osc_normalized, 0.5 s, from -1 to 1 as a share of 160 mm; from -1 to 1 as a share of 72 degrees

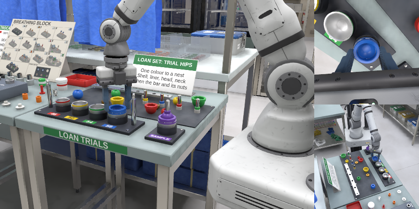R 512 126 57, 1 0 -100, -51 -86 0, 54. Camera -105 752 359, 57 -76 -32, -80 -60 2

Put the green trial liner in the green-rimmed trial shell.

[-0.002, -0.002, 0.039, 0.000, 0.000, 0.000, -0.25]
